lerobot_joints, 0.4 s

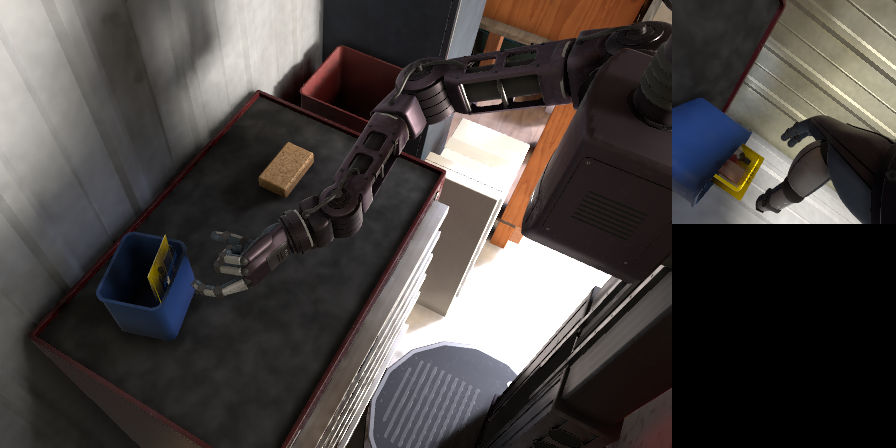R joints 61 0 -95 89 -23 -35 2, 490 275 183, 93 33 -14, -33 94 -2, 72, tips 12 -3 105, 20 82 105, 5 81 105, -9 34 55, -19 33 49. Torso joints 859. Camera 151 567 902, 25 -51 -83, -87 -49 4
{"j1.pos": 61.5, "j2.pos": -0.3, "j3.pos": -95.0, "j4.pos": 88.7, "j5.pos": -22.9, "j6.pos": -34.8, "j7.pos": 2.3, "grip.pos": 89, "thumb_x.pos": 12.2, "thumb_y.pos": -3.0, "thumb_z.pos": 104.5, "index_x.pos": 20.3, "index_y.pos": 81.8, "index_z.pos": 105.4, "middle_x.pos": 5.5, "middle_y.pos": 81.2, "middle_z.pos": 105.5, "ring_x.pos": -8.7, "ring_y.pos": 34.0, "ring_z.pos": 55.5, "little_x.pos": -18.5, "little_y.pos": 33.3, "little_z.pos": 48.8, "t1.pos": 859.4}

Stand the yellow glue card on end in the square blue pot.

{"j1.pos": 63.7, "j2.pos": 4.7, "j3.pos": -95.9, "j4.pos": 107.4, "j5.pos": -17.3, "j6.pos": -47.9, "j7.pos": -3.0, "grip.pos": 90, "thumb_x.pos": 12.3, "thumb_y.pos": -3.6, "thumb_z.pos": 104.4, "index_x.pos": 20.2, "index_y.pos": 82.7, "index_z.pos": 105.4, "middle_x.pos": 5.4, "middle_y.pos": 81.0, "middle_z.pos": 105.4, "ring_x.pos": -8.8, "ring_y.pos": 34.0, "ring_z.pos": 55.6, "little_x.pos": -18.3, "little_y.pos": 33.3, "little_z.pos": 49.0, "t1.pos": 859.5}
